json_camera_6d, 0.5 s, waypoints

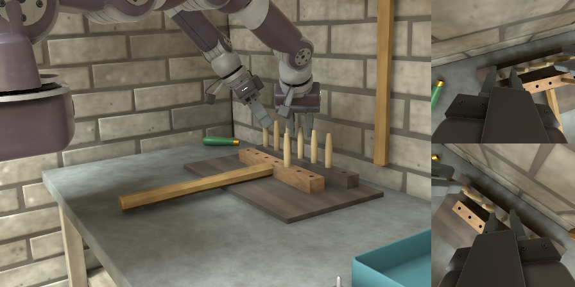R 197 -33 1109, 19 70 69, 96 1 -28, 30. L 129 -58 1234, 56 79 23, 7 23 -97, 30. Base. Camera 348, -5 -97 -23
{"right": {"position": [0.197, -0.033, 1.109], "rotation": [0.201, -0.715, 0.670, 0.961, 0.012, -0.276], "gripper": 0.030}, "left": {"position": [0.129, -0.058, 1.234], "rotation": [0.823, -0.564, -0.075, 0.068, 0.228, -0.971], "gripper": 0.030}, "base": [0.000, 0.000, 0.000]}

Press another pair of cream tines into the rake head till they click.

{"right": {"position": [0.197, -0.031, 1.110], "rotation": [0.198, -0.723, 0.662, 0.961, 0.009, -0.278], "gripper": 0.000}, "left": {"position": [0.129, -0.056, 1.234], "rotation": [0.821, -0.566, -0.075, 0.070, 0.229, -0.971], "gripper": 0.000}, "base": [0.000, 0.000, 0.000]}
